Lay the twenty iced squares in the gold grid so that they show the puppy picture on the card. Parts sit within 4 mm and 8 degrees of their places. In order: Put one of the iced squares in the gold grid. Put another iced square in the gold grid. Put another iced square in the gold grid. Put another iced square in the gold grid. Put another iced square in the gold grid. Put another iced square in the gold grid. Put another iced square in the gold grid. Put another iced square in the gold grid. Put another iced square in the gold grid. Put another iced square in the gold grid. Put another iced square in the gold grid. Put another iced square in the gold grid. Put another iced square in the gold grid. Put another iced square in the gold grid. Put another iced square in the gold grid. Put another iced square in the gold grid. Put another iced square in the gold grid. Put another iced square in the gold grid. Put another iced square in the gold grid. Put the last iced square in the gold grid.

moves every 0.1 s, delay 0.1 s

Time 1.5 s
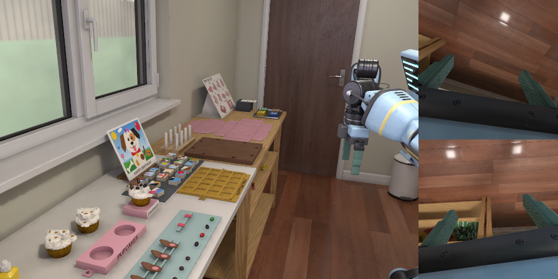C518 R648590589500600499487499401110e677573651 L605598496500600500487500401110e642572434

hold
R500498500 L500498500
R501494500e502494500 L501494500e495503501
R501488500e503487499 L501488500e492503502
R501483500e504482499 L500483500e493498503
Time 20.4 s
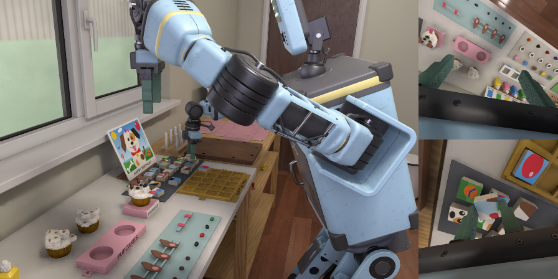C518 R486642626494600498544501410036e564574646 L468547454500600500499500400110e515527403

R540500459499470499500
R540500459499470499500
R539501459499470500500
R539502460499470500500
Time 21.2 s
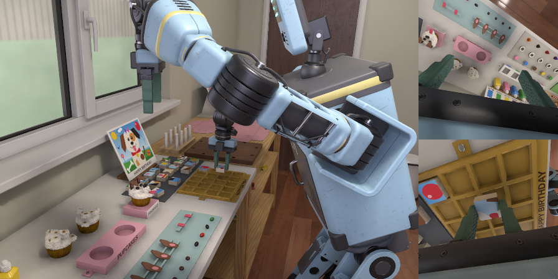C518 R516643596498600495595500468036e573568648 L468547453500600500499500400110e515527403

hold
hold
R500509500
R499517500
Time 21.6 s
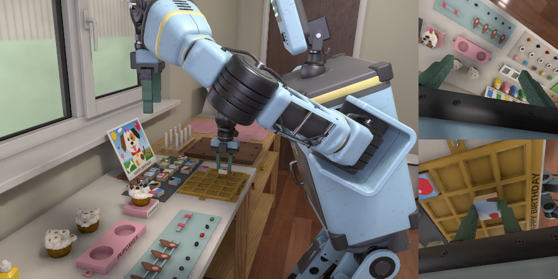C518 R517643595498600495595501469036e573569648 L468547454500600500499500400110e515527403

R499517500
R500512501
R500506500
R500503500500500500510
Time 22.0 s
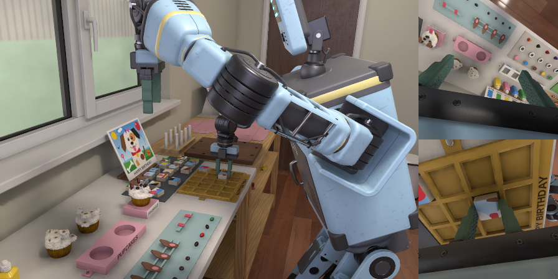C518 R517650596498600494595500469036e572571648 L468547454500600500499500400110e515527403

R500501500
hold
hold
R500498500
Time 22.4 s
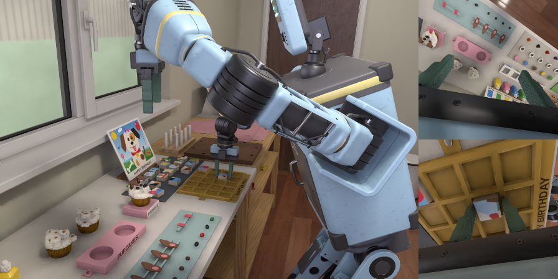C518 R517650596498600494595500469046e572572648 L468547454500600500499500400110e515527403

R500490500
R499482502
R491482510500499500500
R481487521501499499500
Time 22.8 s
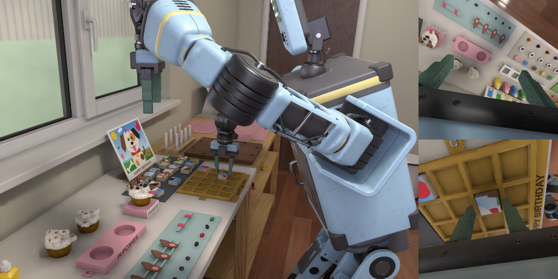C518 R515644597498600494595500470046e573569648 L468547453500600500499500400110e515527403

R470494533501499499500
R463499541501499500500
R459501546502499500500
R457500547502498499500
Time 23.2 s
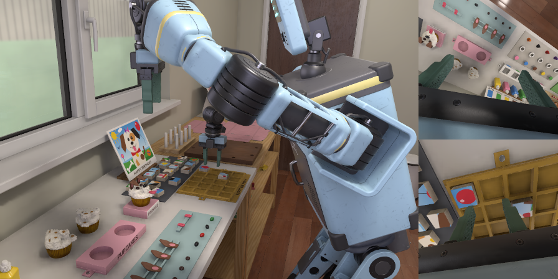C518 R500643613499600496596500471046e569572647 L468547454500600500499500400110e515527403

R458500547502498499500e474514493
R457501548503499500500e473511492
R458502547503499500500
R460503544502498500500
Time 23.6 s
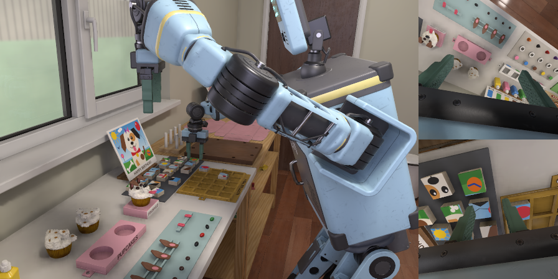C518 R481643633500600498596499474046e556578643 L468547454500600500499500400110e515527403

R468503536502499500500
R477503526
R487502514502500500500
R495500505
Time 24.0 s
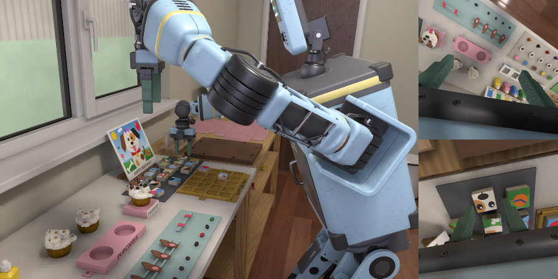C518 R470644645500600499597499475046e546581638 L468547454500600500499500400110e515527403

hold
hold
R501511500500499500500
R501519500500499500497
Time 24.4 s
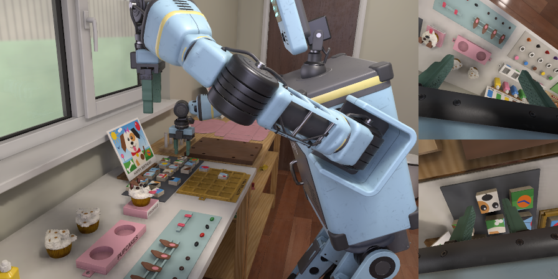C518 R470645645500600500597500475046e546582638 L468547453500600500499500400110e515527403

R501516500
R500507501500500501496
R500502500500500501497
hold
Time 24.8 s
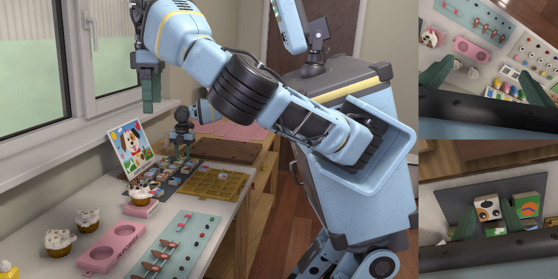C518 R470650645500600500597500475040e546584637 L468547454500600500499500400110e515527403

R500500500500500500497
hold
R500500500500500500497
hold
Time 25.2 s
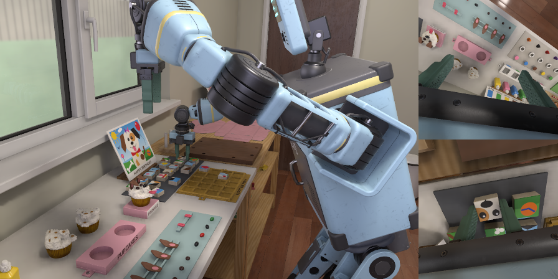C518 R470650645500600500597500475037e546584637 L468547454500600500499500400110e515527403

hold
R500498500
R500489500
R501480498500501500500
R505481489500509500500
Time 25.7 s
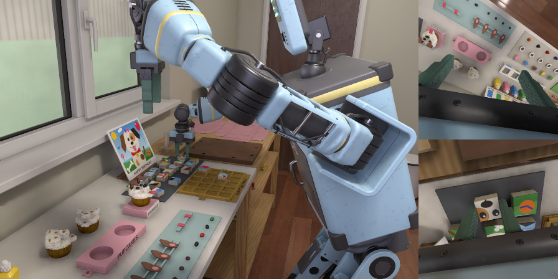C518 R470647645500600500597500475036e546583637 L468547454500600500499500400110e515527403

R511487477500519500500
R517494465500528500500
R521497458500534500500
R523499454500536500500
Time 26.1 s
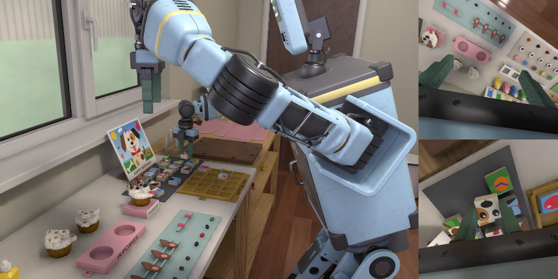C518 R477642631500600501580501440036e553580641 L468547454500600500499500400110e515527403

R524500453499538500500
R524501452499539500500e509496504
R524500452499539500500
R524500451499539500500
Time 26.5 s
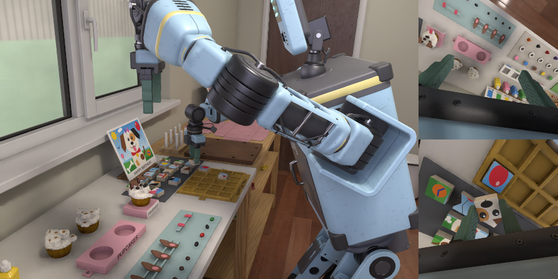C518 R487642613500600500542501409036e557579643 L468547454500600500499500400110e515527403

R523501452500539500500
R523503453500538500500
R520503460499532500500
R515503469499525500500
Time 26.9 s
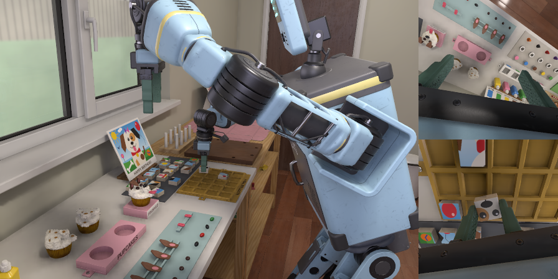C518 R499643592500600501483500402036e556583642 L468547453500600500499500400110e515528403

R508502483499515500500
R503501494
hold
hold
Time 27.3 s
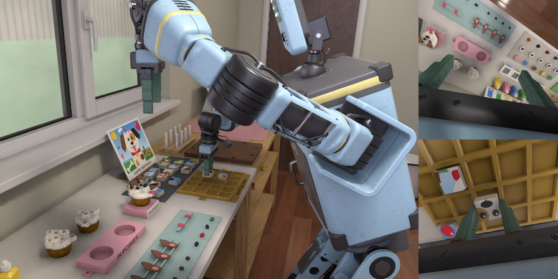C518 R501643587500600500470500405036e556584641 L468547454500600500499500400110e515527403

R499509501
R499517501
R500516500
R501511500
R500506500
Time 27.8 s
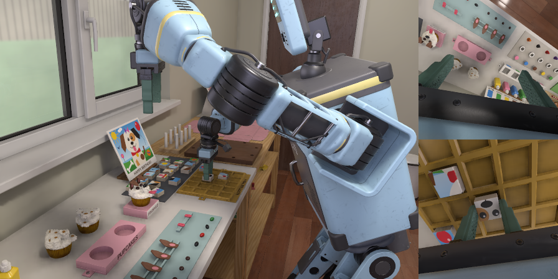C518 R501649587500600500470500405036e556586641 L468547454500600500499500400110e515528403

R500503500500500500510
hold
hold
hold
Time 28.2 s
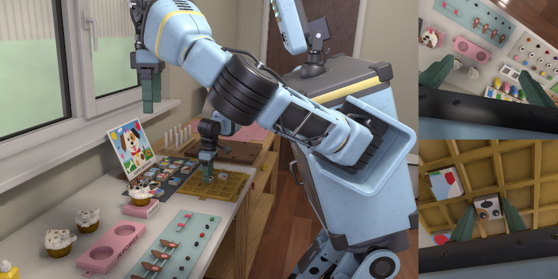C518 R501650587500600500470500405046e556587641 L468547454500600500499500400110e515528403

R500499500
R500491500
R498482500
R487482498
R473487497
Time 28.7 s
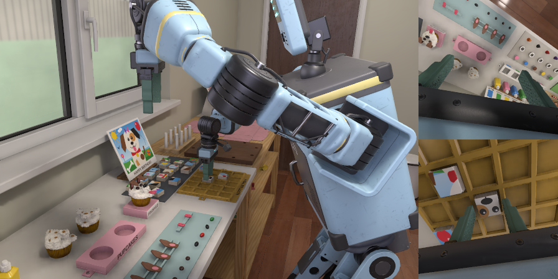C518 R501646587500600500470500405046e556586641 L468547454500600500499500400110e515528403

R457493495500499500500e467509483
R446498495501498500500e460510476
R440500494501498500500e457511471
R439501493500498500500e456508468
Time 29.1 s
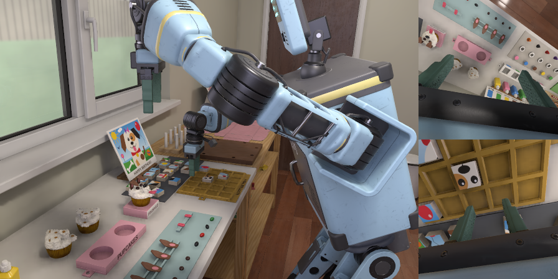C518 R480643585500600500472500404046e539590630 L468547454500600500499500400110e515527403

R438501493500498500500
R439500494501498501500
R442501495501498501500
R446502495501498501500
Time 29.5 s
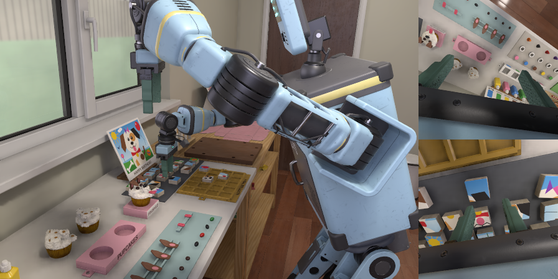C518 R454643581501600500474500403046e521591613 L468547454500600500499500400110e515527403

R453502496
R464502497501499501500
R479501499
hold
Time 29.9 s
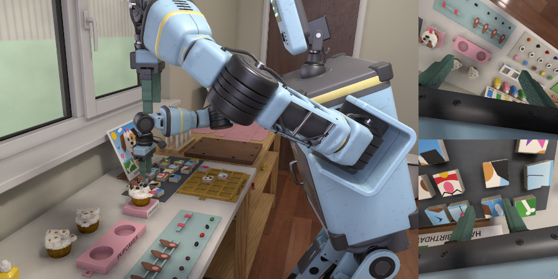C518 R436643579501600500476500403046e510587598 L468547453500600500499500400110e515527403

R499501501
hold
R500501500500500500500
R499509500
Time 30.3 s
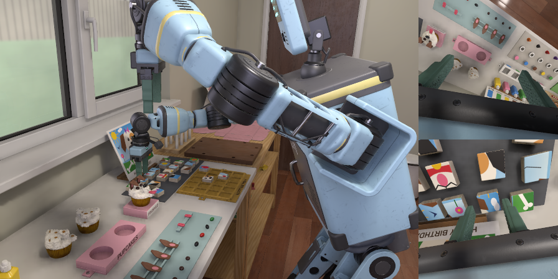C518 R435644579500600500476500403046e510587597 L468547454500600500499500400110e515527403

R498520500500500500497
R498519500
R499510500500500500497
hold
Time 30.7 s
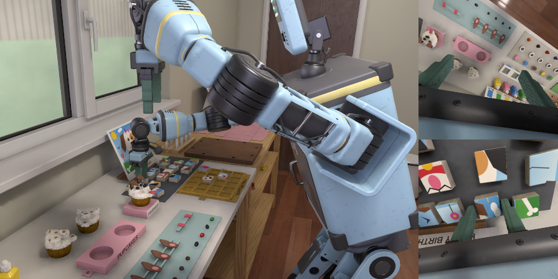C518 R434650579500600500476500403040e510589595 L468547454500600500499500400110e515527403

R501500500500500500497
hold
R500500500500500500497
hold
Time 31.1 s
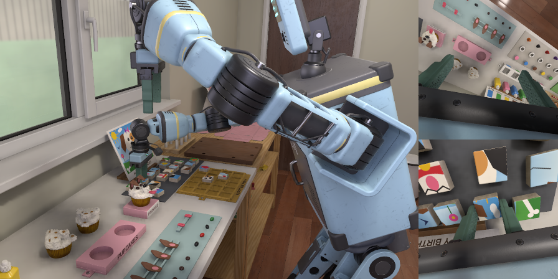C518 R435650579500600500476500403038e510590595 L468547454500600500499500400110e515527403

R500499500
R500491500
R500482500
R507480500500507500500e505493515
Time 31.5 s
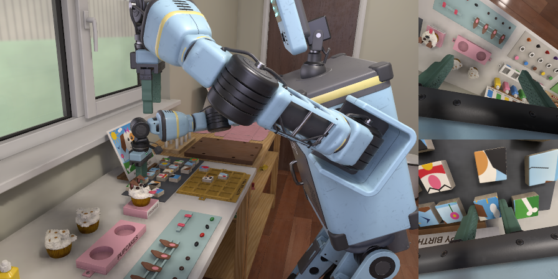C518 R435646579500600500476500403036e510588596 L468547454500600500499500400110e515527403

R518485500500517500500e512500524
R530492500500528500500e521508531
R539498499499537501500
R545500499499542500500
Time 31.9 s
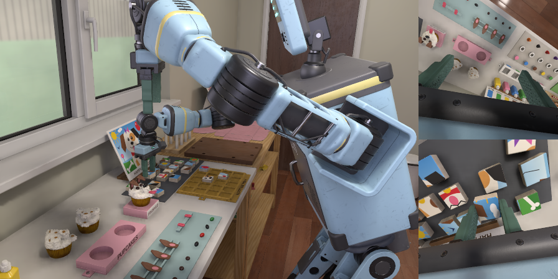C518 R447642579499600500441500419036e518591609 L468547454500600500499500400110e515527403

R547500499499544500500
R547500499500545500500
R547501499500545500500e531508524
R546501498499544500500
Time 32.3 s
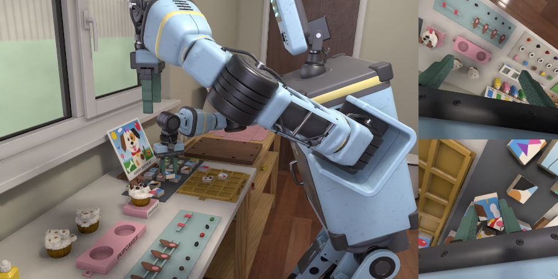C518 R467642579499600501404500473036e531596621 L468547454500600500499500400110e515527403

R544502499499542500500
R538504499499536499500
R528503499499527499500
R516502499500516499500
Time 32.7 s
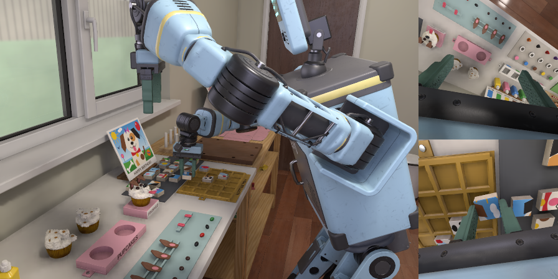C518 R483643579500600500403500525036e542599628 L468547454500600500499500400110e515527403

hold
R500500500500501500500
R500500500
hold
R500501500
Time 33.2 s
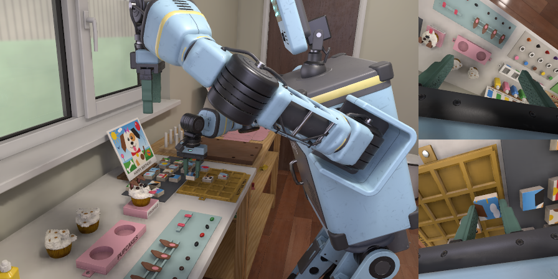C518 R485643579500600500405500530036e543599628 L468547454500600500499500400110e515527403

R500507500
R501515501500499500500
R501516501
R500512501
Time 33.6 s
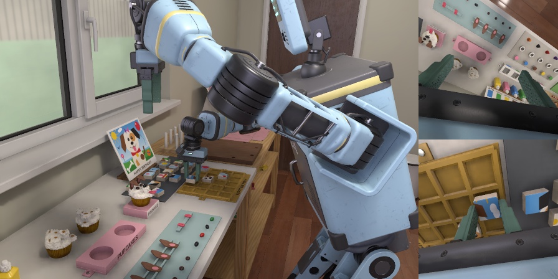C518 R485648579500600500404500530036e544600628 L468547454500600500499500400110e515527403

R500508499
R500504499500500500510
hold
R500499500
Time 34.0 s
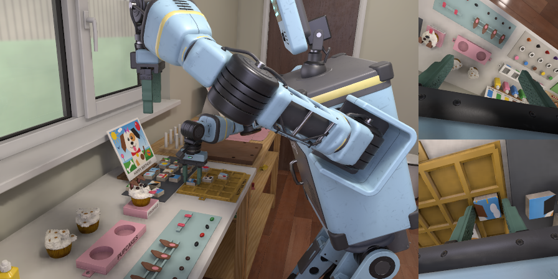C518 R485650579500600500404500530046e544601628 L468547454500600500499500400110e515527403

R500492500
R499483500e496491503
R490481499
R478486496
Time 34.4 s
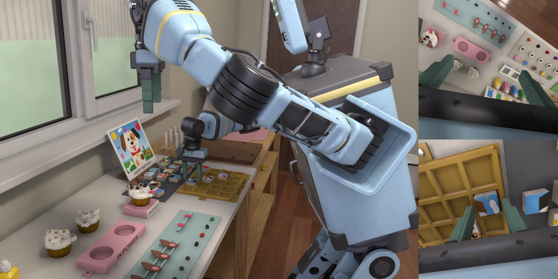C518 R483645579500600500404500530046e542599628 L468547454500600500499500400110e515527403

R463493493500501500500
R450498490
R443501489500501500500
R444502489
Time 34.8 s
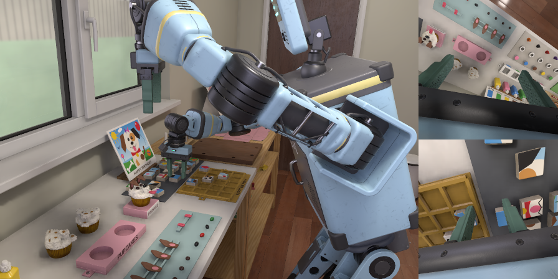C518 R467643575500600500405500531046e532600620 L468547454500600500499500400110e515527403

R452502491
R465502493501501501500
R480502496
R492501499
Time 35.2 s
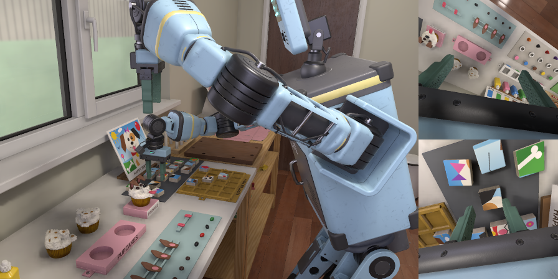C518 R448644571500600500405500532046e518597603 L468547453500600500499500400110e515527403

hold
hold
R501511500e501501501
R501521500500500500497e502505500
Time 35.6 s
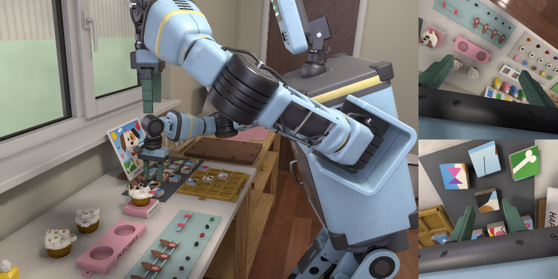C518 R448645571500600500405500532046e518597603 L468547454500600500499500400110e515527403

R501518500
R500508500
R499500500500500500497
R500500500
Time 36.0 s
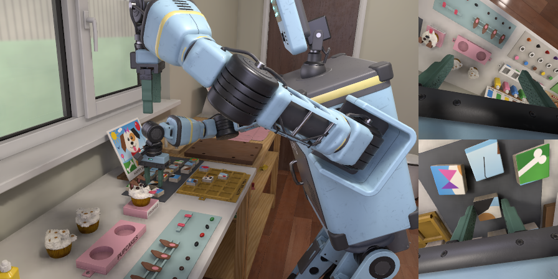C518 R448650571500600500405500532040e518599603 L468547454500600500499500400110e515527403

R500500500500500500497
hold
R500500500500500500497
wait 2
R500499500
R500490500
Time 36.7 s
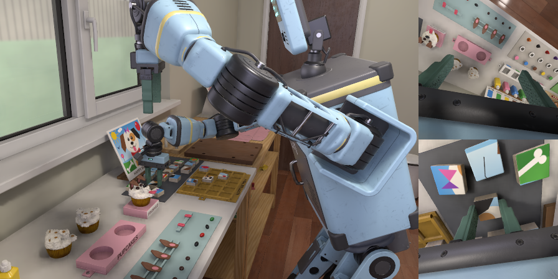C518 R448650571500600500405500532036e518599603 L468547454500600500499500400110e515527403

R501480501500499500500
R506480503500490500500
R513487506500480500500
R520494510500468499500
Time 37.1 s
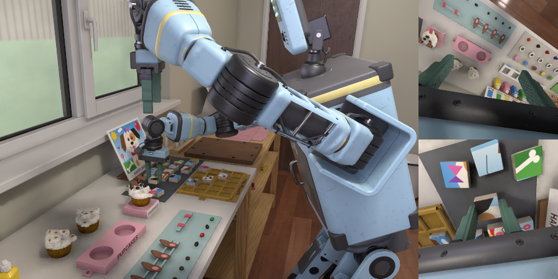C518 R450643572500600500402500522036e519597607 L468547453500600500499500400110e515527403

R526498512500459499500
R529500513500455499500e521494529
R529500514500454499500
R529500514499454499500
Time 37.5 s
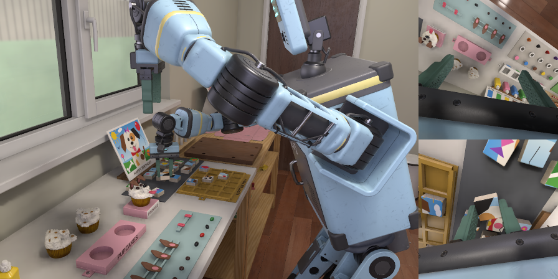C518 R461642578500600501408500462036e527594619 L468547454500600500499500400110e515527403

R529500514499453499500
R530500514500453499500
R529500514500453500500
R529500514500453500500
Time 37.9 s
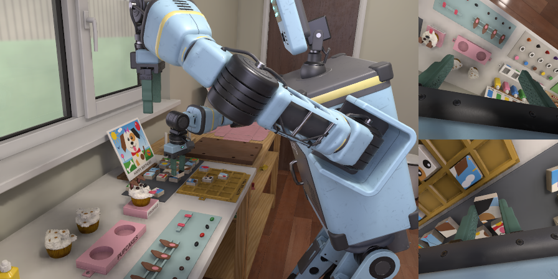C518 R474642584500600500455500411036e538591630 L468547454500600500499500400110e515527403

R529500514500453499500
R530500513500453499500e525484519
R530500514500453499500
R529500514500453499500
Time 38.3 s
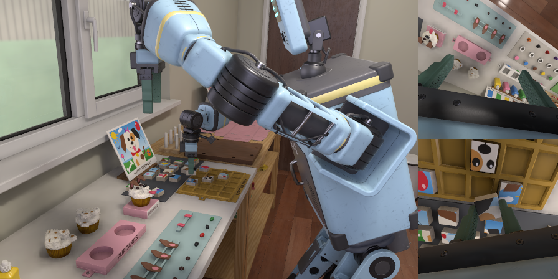C518 R486642590499600500524500403036e549585638 L468547454500600500499500400110e515527403

R529501514500453499500
R529501514500453500500
R528501513500456500500
R522502510500465499500
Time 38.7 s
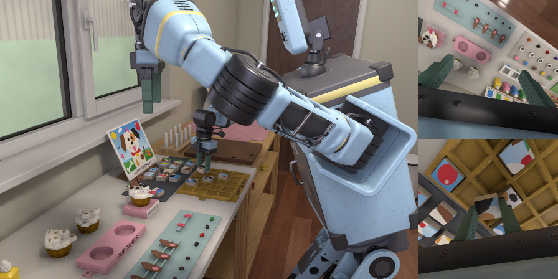C518 R499643597499600500581501441036e561578644 L468547454500600500499500400110e515527403

R516503508500474499500
R509502504500485499500
hold
hold
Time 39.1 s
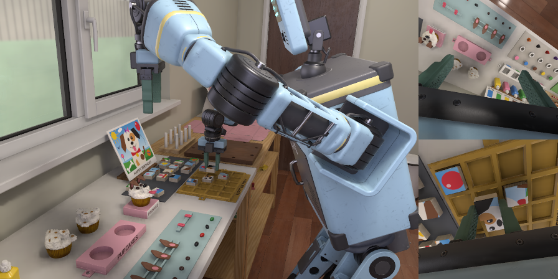C518 R505643600500600500595500470036e564575646 L468547454500600500499500400110e515527403

hold
R499509500
R499516500500501500500
R500516500
